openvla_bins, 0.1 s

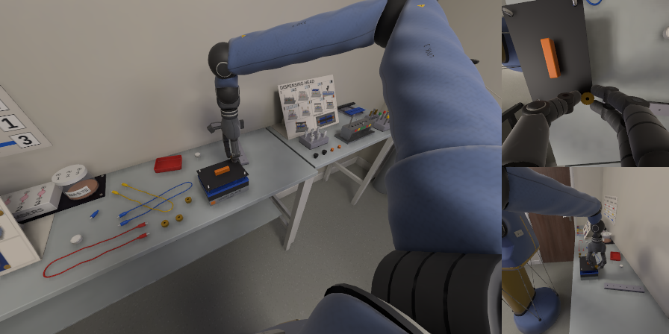R -74 -48 765, 1 75 66, -32 -62 71, 15, tips 0 -19 178, 15 19 178, -15 19 179. Base. Camera 591, 0 -75 -66

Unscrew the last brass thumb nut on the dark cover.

128 128 128 128 103 106 0 128 131 127 128 125 127 128 126 127 128 128 128
